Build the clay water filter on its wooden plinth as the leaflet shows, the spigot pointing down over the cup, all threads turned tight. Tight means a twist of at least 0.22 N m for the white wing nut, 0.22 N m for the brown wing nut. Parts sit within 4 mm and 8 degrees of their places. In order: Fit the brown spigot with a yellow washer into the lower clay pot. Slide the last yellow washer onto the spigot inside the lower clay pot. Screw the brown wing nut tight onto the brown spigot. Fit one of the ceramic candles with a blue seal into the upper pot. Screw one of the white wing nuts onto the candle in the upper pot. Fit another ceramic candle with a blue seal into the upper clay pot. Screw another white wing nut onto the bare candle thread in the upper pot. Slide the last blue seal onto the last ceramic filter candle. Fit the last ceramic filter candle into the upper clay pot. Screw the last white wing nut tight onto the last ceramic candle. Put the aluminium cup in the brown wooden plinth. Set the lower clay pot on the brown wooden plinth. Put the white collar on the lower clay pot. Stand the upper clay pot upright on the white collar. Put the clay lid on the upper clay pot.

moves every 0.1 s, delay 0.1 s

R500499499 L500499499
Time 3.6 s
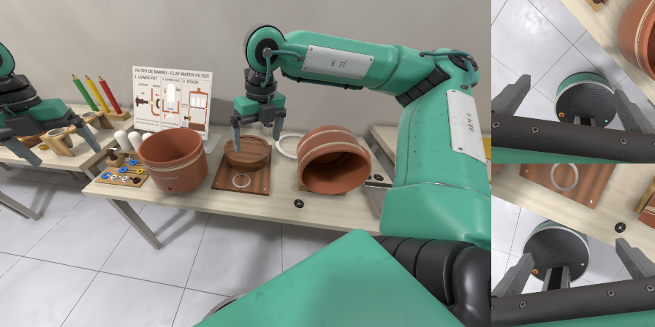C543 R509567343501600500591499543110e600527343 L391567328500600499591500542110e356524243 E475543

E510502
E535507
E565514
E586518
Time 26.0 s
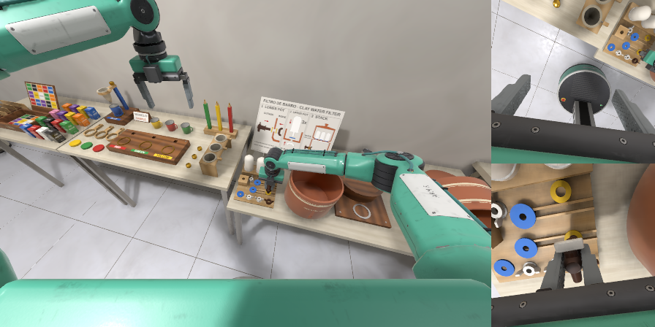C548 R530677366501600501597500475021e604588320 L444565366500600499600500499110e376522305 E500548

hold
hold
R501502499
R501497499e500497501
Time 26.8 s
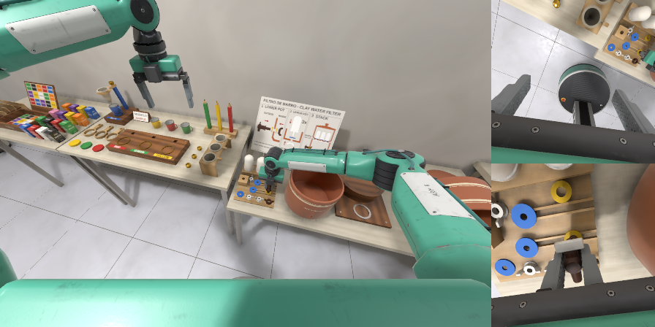C548 R530676366500600500597500475021e604586320 L444565366500600499600500499110e376522304 E500548

R500502499
R500504499
R500505499
R500507499
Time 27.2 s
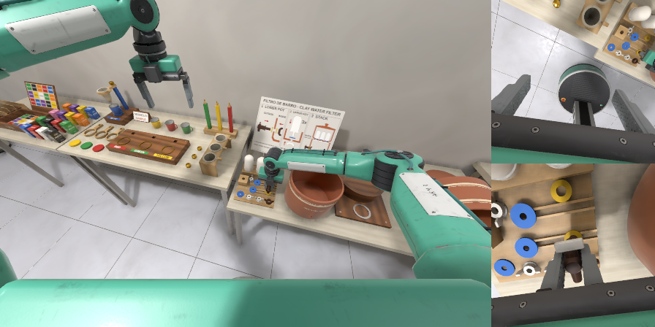C548 R530677366501600500597499475021e604587321 L444565366500600499600500499110e376522305 E500548

R501508499
hold
hold
R501502499
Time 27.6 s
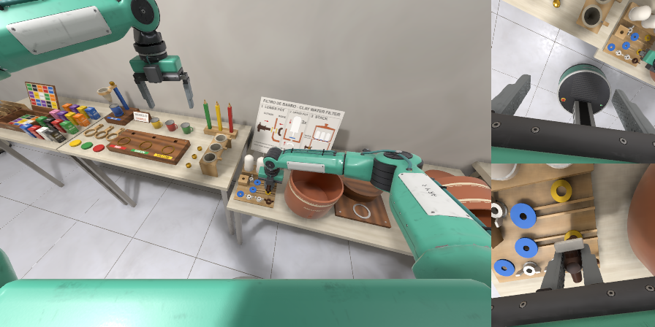C548 R530677367501600500597499475021e603587321 L444565366500600499600500499110e376522305 E500548

R501498499
R502497499
R503497499
hold
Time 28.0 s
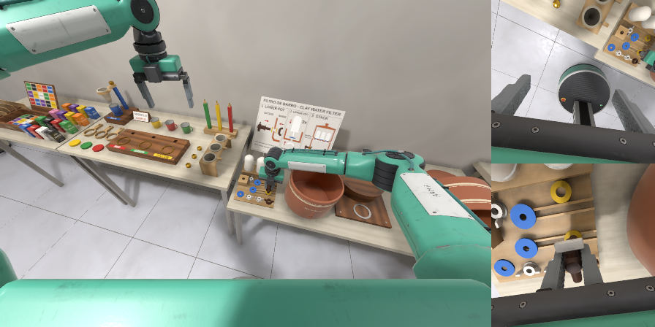C548 R531676366500600500597500475021e604587320 L444565366500600499600500499110e376522304 E500548

R501499499
R500502500
R500504500
R500505499
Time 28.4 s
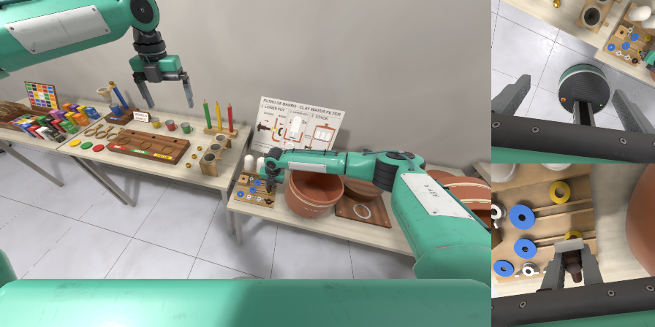C548 R531677366500600500597500475021e604587320 L444565366500600499600500499110e376522304 E500548

R500507499
hold
R501508499
hold
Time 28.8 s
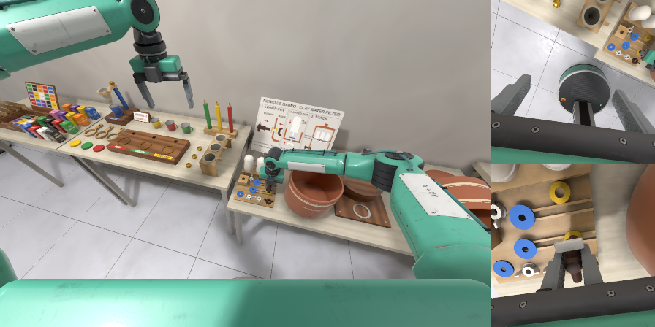C548 R531677367501600500597499475021e604588321 L444565366500600499600500499110e376522305 E500548

hold
R501502499
R500497499
R499496499
R498497499
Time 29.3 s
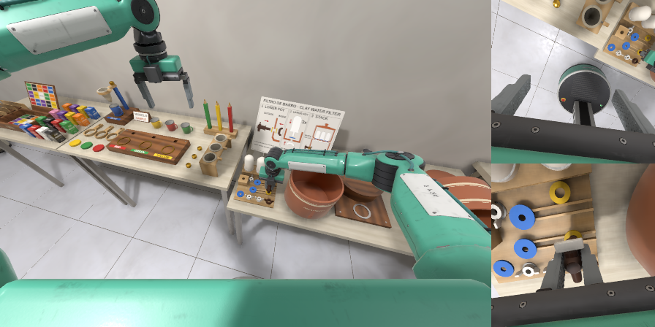C548 R531677366500600500597500475021e604587320 L444565366500600499600500499110e376522305 E500548

hold
hold
R500502499
R500504500
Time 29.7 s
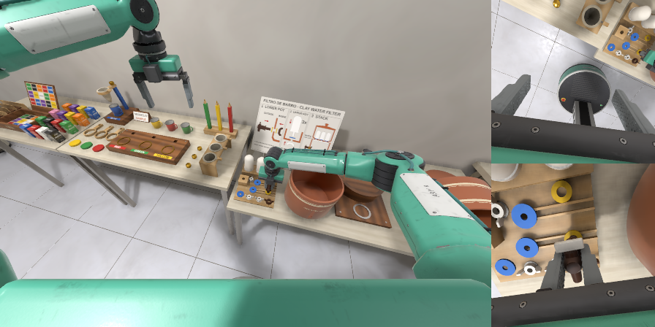C548 R530676366500600500597500475021e604587320 L444565366500600499600500499110e376522304 E500548

R500506499
R501507499
hold
hold
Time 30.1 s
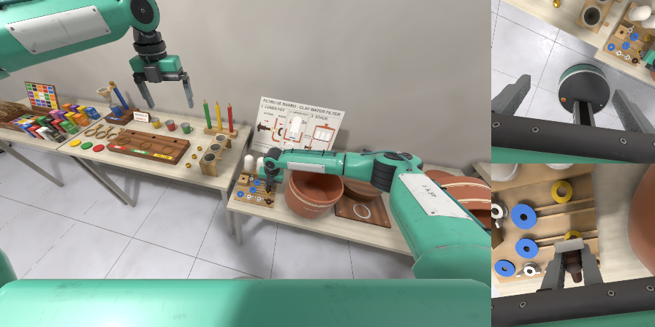C548 R530677367501600500597499475021e603588321 L444565366500600499600500499110e376522305 E500548

R501508499
hold
R501507499
R501502499e499499501
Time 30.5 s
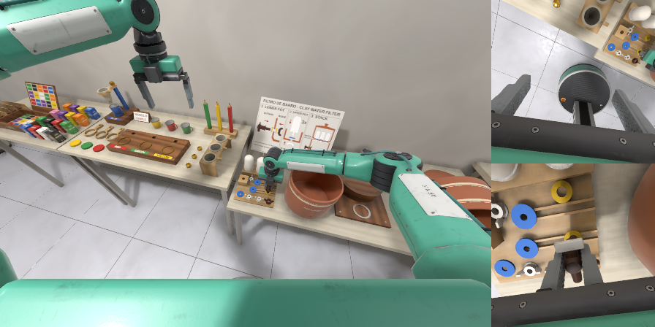C548 R530677367501600500597499475021e603588321 L444565366500600499600500499110e376522305 E500548

R501497499e500497501
R502496498e501498500
R503497497e501498500
hold
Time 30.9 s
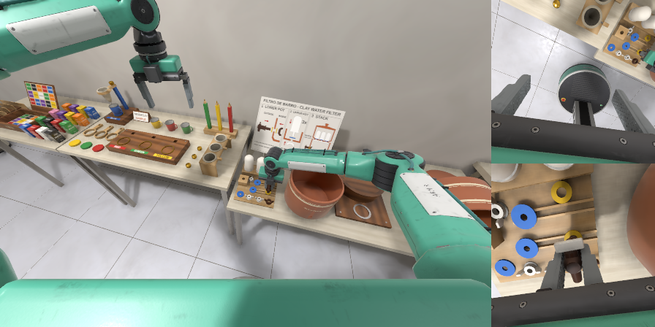C548 R530676366500600500597500475021e604587320 L444565366500600499600500499110e376522304 E500548

R501499498
R500502499
R500504499
R500505499
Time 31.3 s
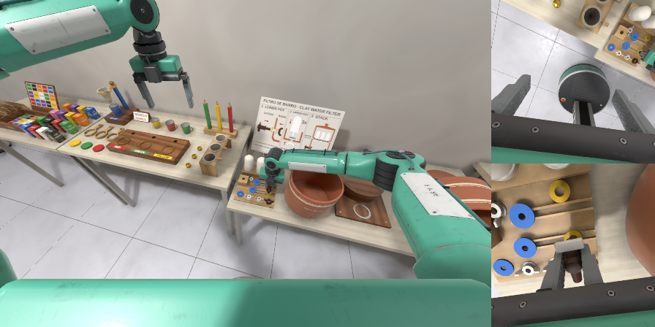C548 R531677366500600500597500475021e604587320 L444565366500600499600500499110e376522304 E500548

R501507499
R501508499
hold
hold
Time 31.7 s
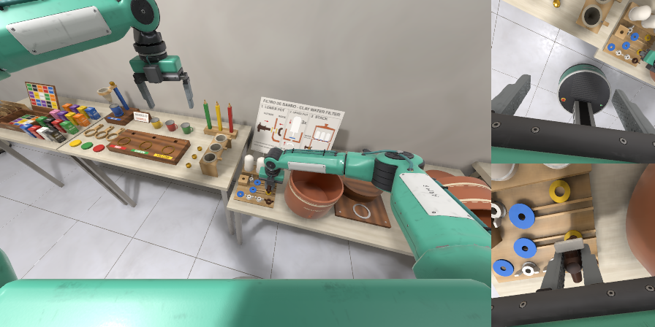C548 R531677367500600500597500475021e604587321 L444565366500600499600500499110e376522305 E500548

R501502499
R501497499
R500496499
R499497498
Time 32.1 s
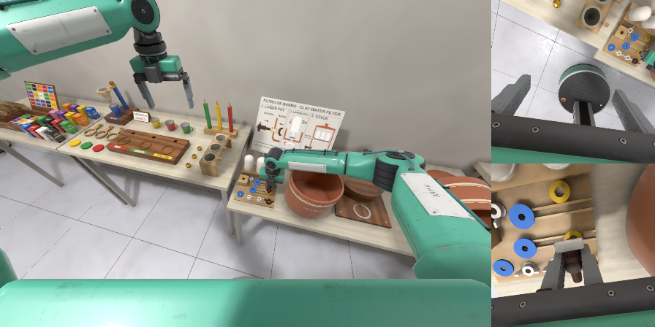C548 R531677366500600500597500475021e604587320 L444565366500600499600500499110e376522305 E500548

hold
R500500498
R500502499
R500504500
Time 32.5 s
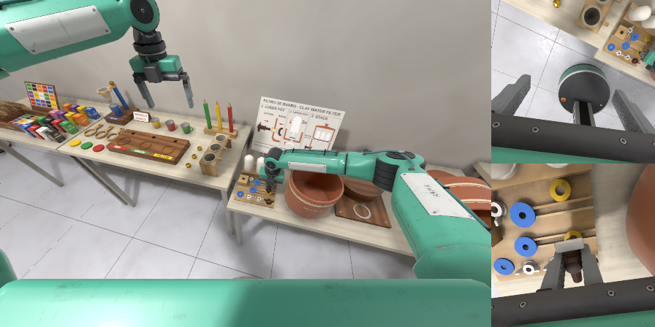C548 R531676366500600500597500475021e604587320 L444565366500600499600500499110e376522304 E500548

R500505499
R501507499
R501508499
hold
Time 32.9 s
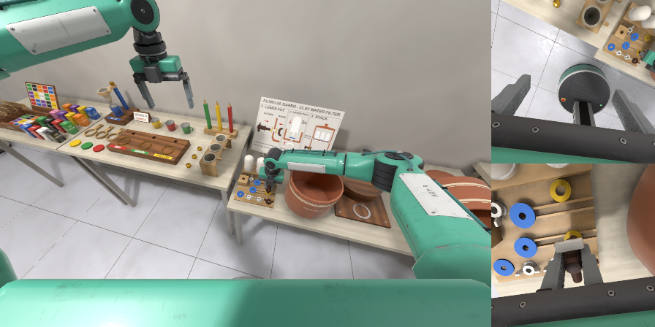C548 R530677366500600500597500475021e604588321 L444565366500600499600500499110e376522305 E500548

hold
R501502499
R501497499
R501496500
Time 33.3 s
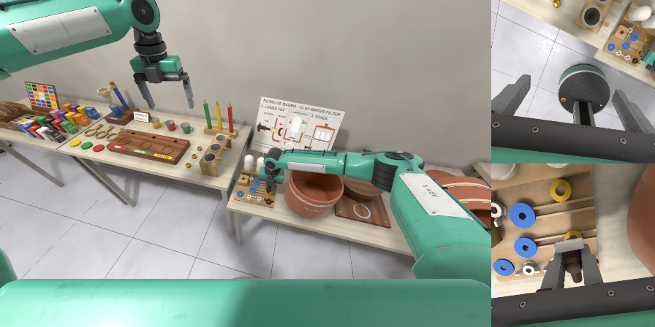C548 R530677366500600500597500475021e604587320 L444565366500600499600500499110e376522305 E500548

R501497501
hold
R500499500
R500502500
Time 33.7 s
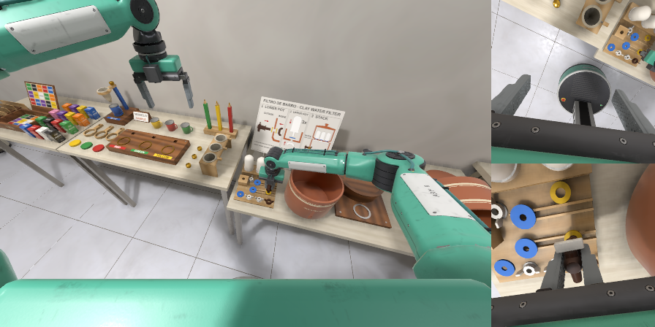C548 R531676366500600500597500475021e604587320 L444565366500600499600500499110e376522304 E500548

R500504499
R500505499
R500507499
hold
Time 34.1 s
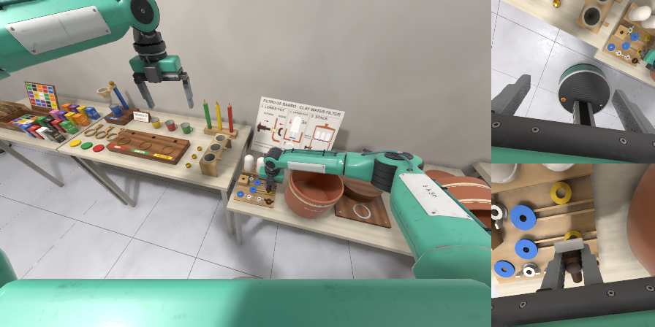C548 R531677367501600500597499475021e604588321 L444565366500600499600500499110e376522305 E500548

hold
hold
hold
R501497499
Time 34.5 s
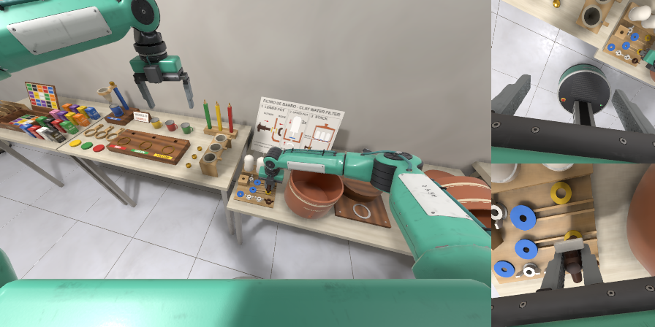C548 R530677367501600500597499475021e603588321 L444565366500600499600500499110e376522305 E500548

R500486499e503491502
R500477500
R500476499
R500485498
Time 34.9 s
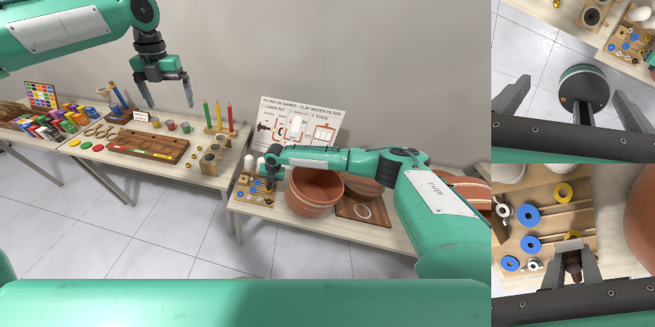C548 R530671366500600500597500475021e605584320 L444565366500600499600500499110e376522304 E500548

hold
R501499499
hold
hold
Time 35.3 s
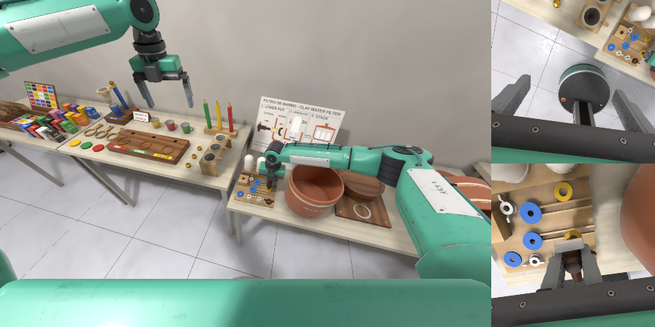C548 R530668367500600500597500475021e606583321 L444564366500600499600500499110e376522304 E500548

R500499499
R495499502
R485499507
R477499512
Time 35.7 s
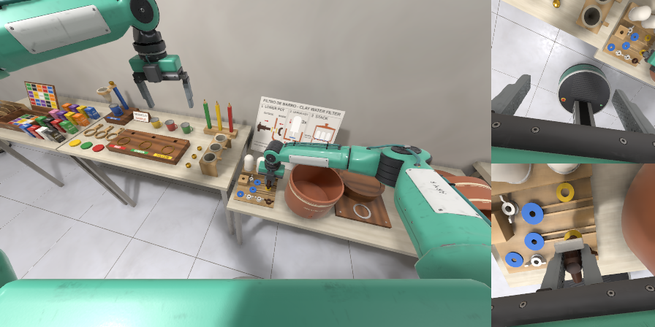C548 R530668367500600500597500475021e605583321 L444564366500600499600500499110e376522304 E500548

R472499515
R470498516e465502512
R469498516e465501510
R469498516e463502509
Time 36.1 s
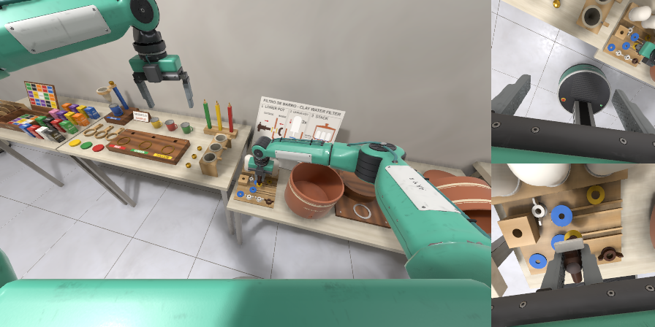C548 R517668374501600500597500475021e593584325 L444565366500600499600500499110e376522304 E500548

R470499515
R470498516
R471499516
R477503512
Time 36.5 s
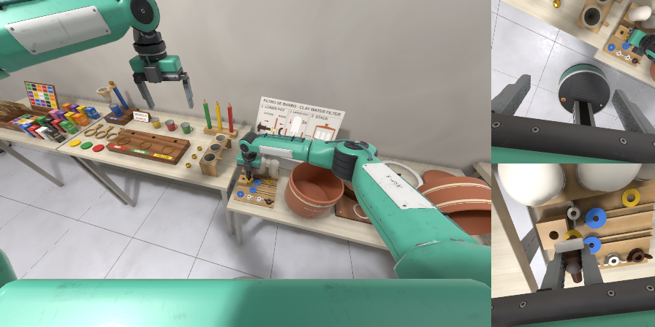C548 R505668381501600500597499475021e578585329 L444565366500600499600500499110e376522304 E500548

R486508507
R495511503
R500512500
R501515499
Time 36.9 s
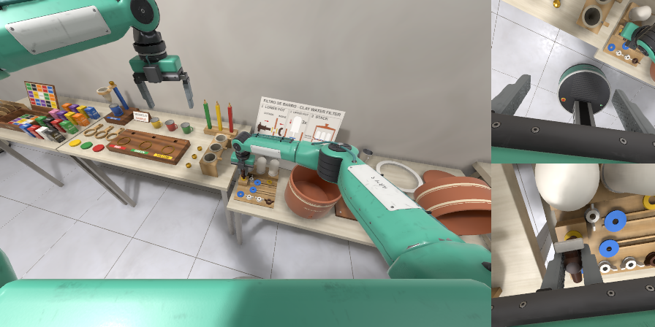C548 R498671385501600500597499475021e568588329 L444565366500600499600500499110e376522304 E500548

R501517500
R501516500
R501515499
R501512499
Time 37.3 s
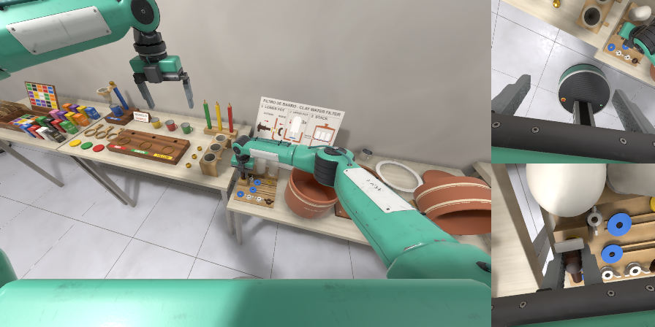C548 R498677385501600500597499475021e565591329 L444565366500600499600500499110e376522305 E500548

hold
hold
hold
R501499499e500497501
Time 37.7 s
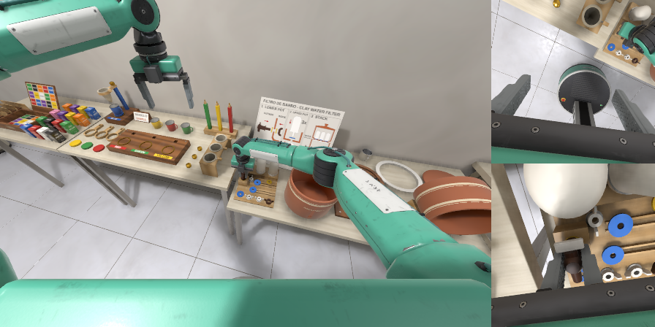C548 R498677386500600500597499475021e565592329 L444565366500600499600500499110e376522305 E500548

R501489499e504491503
R501477499
R502469498
R504467494504499501500
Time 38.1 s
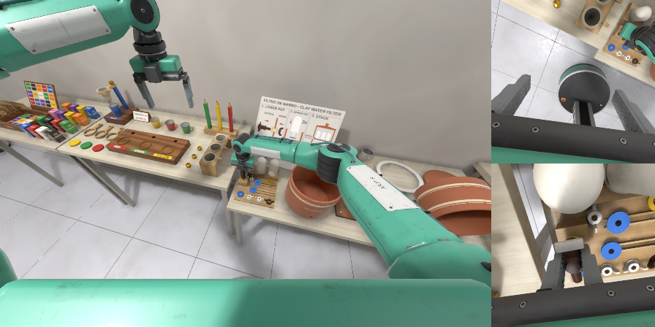C548 R498671384500600500597500475021e567588329 L444565366500600499600500499110e376522304 E500548

R507472488507498501500
R516487474509496502500
R523500460511494503500e551495492
R528506452513493503500
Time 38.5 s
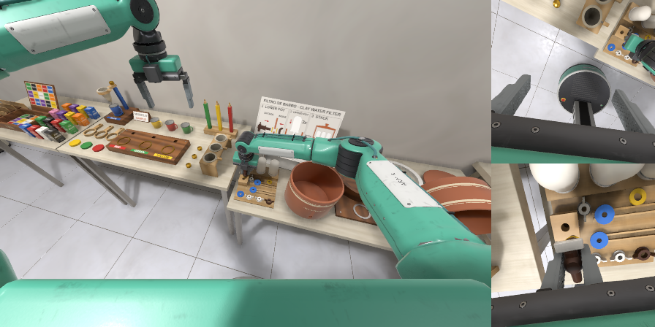C548 R501663379499600509598503479021e580583329 L444565366500600499600500499110e376522304 E500548

R527506450513494503500
R526506449514494503500
R526504451515493503500
R526504451515493504500e541509476
